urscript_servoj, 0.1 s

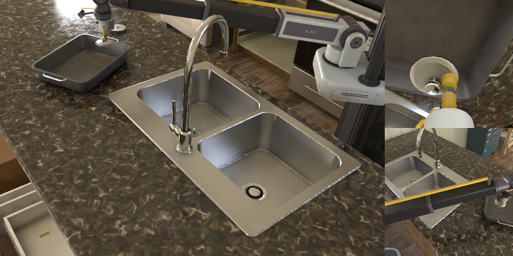R joints -12 98 294 291 0 -98 0, 1080 224 275, 0 0 -100, 21 -98 0, 0. Torso joints 563. Camera 540 1726 1056, 8 -78 -62, -99 -14 5
servoj([-0.2142, 1.7129, 0.294, 0.291, 0.0013, -1.7118, -0.0004])
rq_move(255)
set_torso([0.563])

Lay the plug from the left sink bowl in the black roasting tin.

servoj([-0.2104, 1.6940, 0.296, 0.294, 0.0015, -1.6932, -0.0041])
